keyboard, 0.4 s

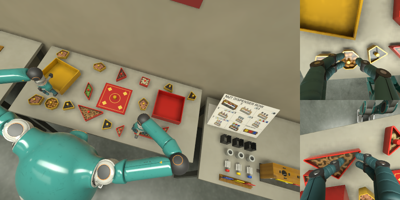R 95 1141 308, 0 100 -1, -93 0 37, 26, tips 0 -22 146, 12 21 146, -12 21 146. L -501 1102 530, 0 100 1, 93 0 -37, 26, tips 0 22 146, 12 -21 146, -12 -20 146. Base. Camera 1208, 13 89 43, 99 -14 0

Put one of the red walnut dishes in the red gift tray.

R> d5 r4 w1
